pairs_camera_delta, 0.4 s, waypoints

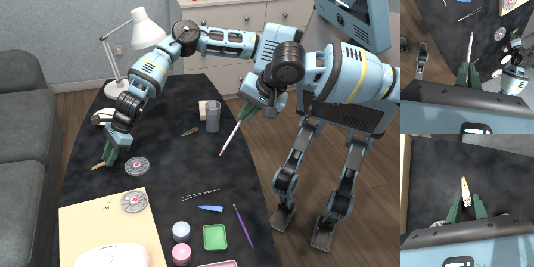R -306 86 1087, -42 84 33, -56 -53 63, 28. L 116 -45 867, -35 51 79, -87 -48 -7, 6. Camera 776, 0 -77 -64

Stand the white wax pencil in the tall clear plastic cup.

R: position x=+10 y=-40 z=-37 rotation rx=-2.8 ry=+8.9 rz=-0.8 grip=+4 | L: position x=-6 y=+1 z=-1 rotation rx=-1.9 ry=+5.3 rz=+16.8 grip=-6
